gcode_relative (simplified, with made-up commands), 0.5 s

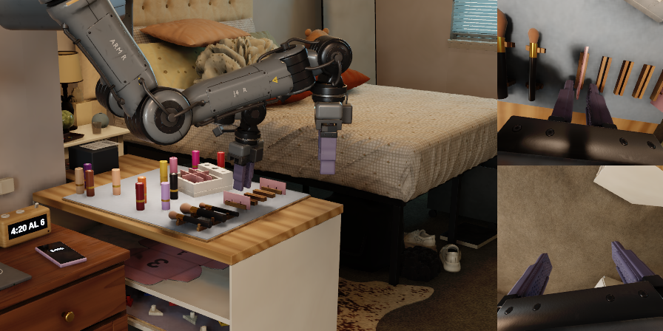R 500 7 1078, 0 0 -100, 0 100 0, 94. L 304 501 876, -10 6 -99, 56 83 0, 23. Base. Camera 423 -1424 1460, -5 96 -27, 100 5 0

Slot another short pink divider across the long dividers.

T2 G91 G1 X11.3 Y-8.2 Z-26.0 A-0.2 B-0.2 C-0.6 S0.0
